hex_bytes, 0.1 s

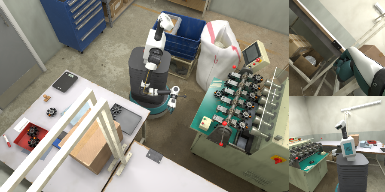R 242 1700 866, -25 81 -53, -14 -58 -81, 0, tips 21 44 81, 18 48 125, 6 44 75, -10 40 66, -22 39 59. Base. Camera 2469, 0 85 53, 100 0 0

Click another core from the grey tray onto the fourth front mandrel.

7FB7FF7FC800800800FFF8008008008008008008008008008008008008008008008057FB808
